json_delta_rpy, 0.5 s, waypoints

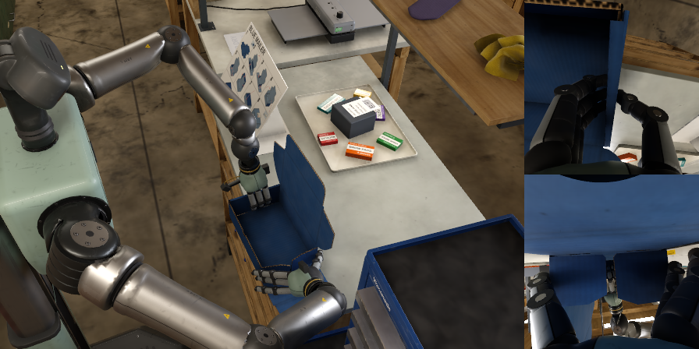R 538 -137 30, -4 87 -48, -100 -5 -1, 126, tips 0 -97 132, 23 102 129, 0 89 140, -23 97 134. L 549 104 48, 13 -1 -99, 1 100 -1, 4, tips 0 12 142, 23 -11 145, 0 -10 145, -23 -10 146. Base. Camera 156 -859 1225, 27 64 -72, 92 -40 -1

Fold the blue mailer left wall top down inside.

{"right": {"position": {"x": -1.4, "y": 1.6, "z": -3.5}, "rotation": {"roll": 1.2, "pitch": 0.5, "yaw": -0.1}, "thumb": {"thumb_x": 0.0, "thumb_y": 7.6, "thumb_z": 5.5}, "index": {"index_x": 0.0, "index_y": 0.4, "index_z": 0.1}, "middle": {"middle_x": 0.0, "middle_y": 4.9, "middle_z": -3.9}, "ring": {"ring_x": 0.0, "ring_y": -6.0, "ring_z": 3.8}}, "left": {"position": {"x": 0.0, "y": -1.9, "z": -17.2}, "rotation": {"roll": -0.1, "pitch": 0.0, "yaw": 0.1}, "grip": 0.00, "thumb": {"thumb_x": 0.0, "thumb_y": -18.1, "thumb_z": -8.0}, "index": {"index_x": 0.0, "index_y": 2.7, "index_z": -0.9}, "middle": {"middle_x": 0.0, "middle_y": 9.0, "middle_z": -3.0}, "ring": {"ring_x": 0.0, "ring_y": 12.0, "ring_z": -5.0}}}
